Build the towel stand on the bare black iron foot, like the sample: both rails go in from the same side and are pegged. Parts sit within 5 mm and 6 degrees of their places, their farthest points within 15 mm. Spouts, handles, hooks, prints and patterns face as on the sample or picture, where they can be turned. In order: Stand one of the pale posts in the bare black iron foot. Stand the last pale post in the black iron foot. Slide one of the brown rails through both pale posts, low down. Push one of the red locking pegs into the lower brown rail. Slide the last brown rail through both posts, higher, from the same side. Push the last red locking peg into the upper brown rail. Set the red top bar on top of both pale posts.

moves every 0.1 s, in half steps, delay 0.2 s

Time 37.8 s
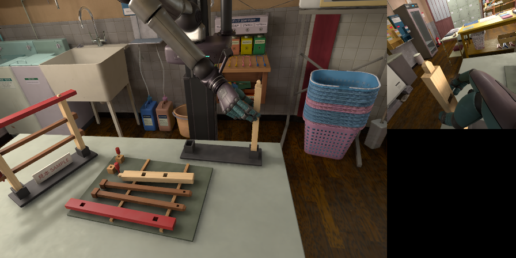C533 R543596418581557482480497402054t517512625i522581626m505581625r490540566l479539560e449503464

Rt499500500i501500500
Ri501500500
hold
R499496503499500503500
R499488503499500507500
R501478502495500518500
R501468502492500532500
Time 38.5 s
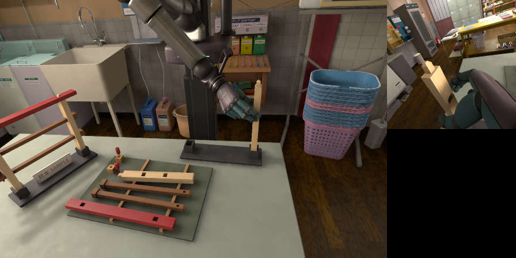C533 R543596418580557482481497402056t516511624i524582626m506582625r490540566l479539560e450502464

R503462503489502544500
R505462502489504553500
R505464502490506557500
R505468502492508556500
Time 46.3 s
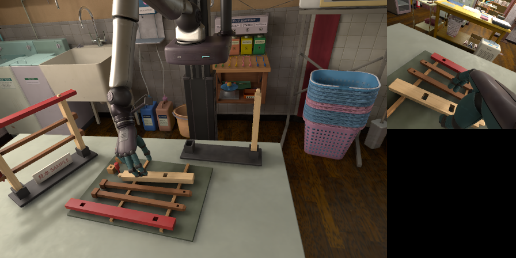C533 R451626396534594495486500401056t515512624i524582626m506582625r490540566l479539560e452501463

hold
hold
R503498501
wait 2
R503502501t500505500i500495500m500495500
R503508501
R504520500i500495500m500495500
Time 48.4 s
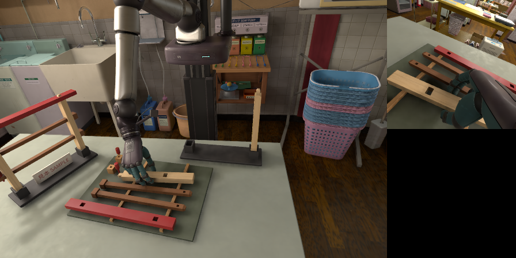C533 R453637395534594495486500401040t515519625i524574626m506574625r490540566l478539560e450510460

hold
R500500504
hold
hold
R501500502
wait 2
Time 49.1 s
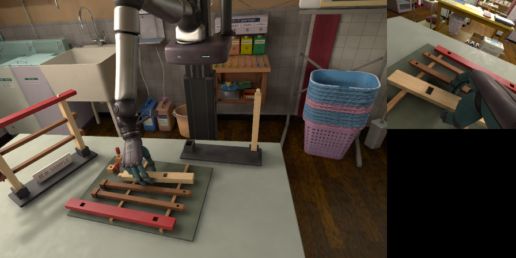C533 R453637395534594495486500401040t515519625i524574626m506574625r490540566l478539560e450510460

hold
Rt501509500i497491500m498494500
Rm497490500
hold
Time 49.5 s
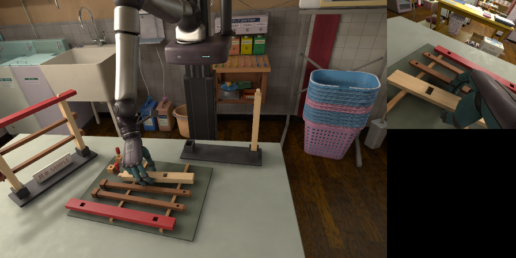C533 R453637395534594495486500401040t515519625i524574626m506574625r490540566l478539560e450510460

Rt501505499i500495499
Rt501509499i500493499
Rt501512498i500492498
Rt501515497i500491498
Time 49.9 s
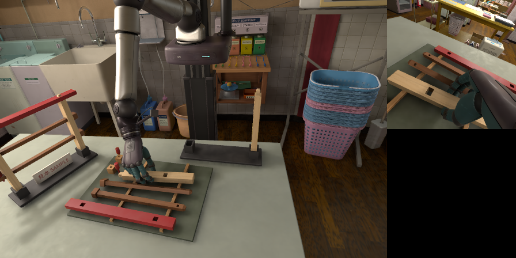C533 R453637395534594495487500401027t516525625i521567626m504566626r490540566l478539560e450510460

Rt502518496i500490497
Rt502520495i499489497
hold
hold
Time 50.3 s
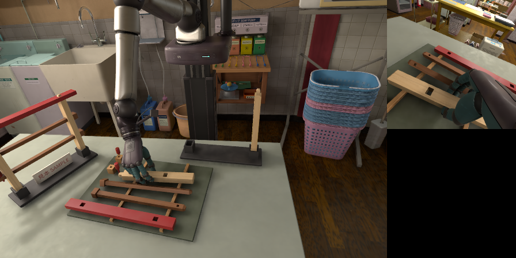C533 R453637395534594495487500401025t516526625i522566626m504567626r490540566l478539560e450510460

hold
R499498503
R499492503
R499480503
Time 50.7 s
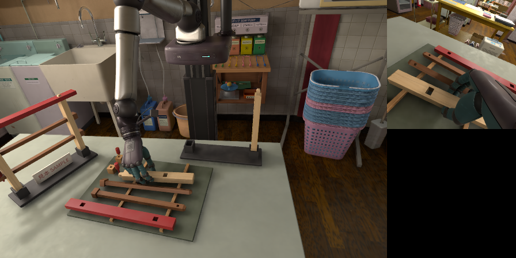C533 R453637395534594495487500401025t516527625i521566626m503567626r490540566l478539560e450510460

R501464502
R501450502
R501442502
R501448502
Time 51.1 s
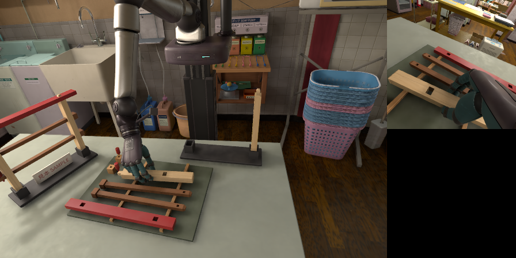C533 R453634395534594495486500401025t516527625i521567626m503567626r490540566l478539560e451507461

R501460502
hold
hold
hold
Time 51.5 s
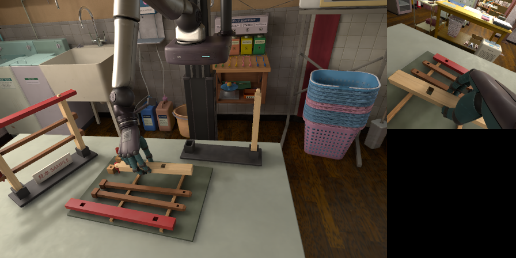C533 R453625395534594495486500401025t516527625i521567626m503567626r490540566l478539560e452500463

hold
B501504500
B505516500
R503498501 B511531500
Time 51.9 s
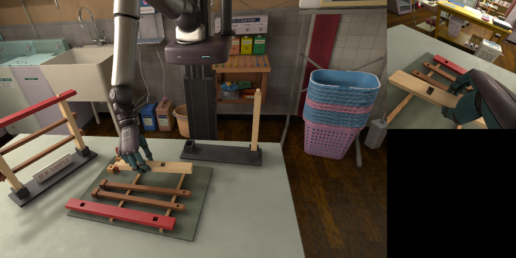C533 R453624395534594495486500401025t516527625i521567626m503567626r490540566l478539560e453500464

B515543500
B516547500
R501498502 B514541500
B510528500
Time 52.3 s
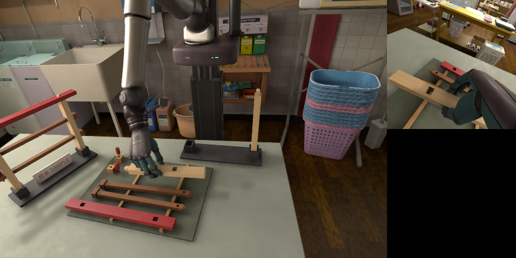C533 R469625386534594496487500401025t516527625i521567626m503567626r490540566l478539560e468500455

hold
hold
hold
hold
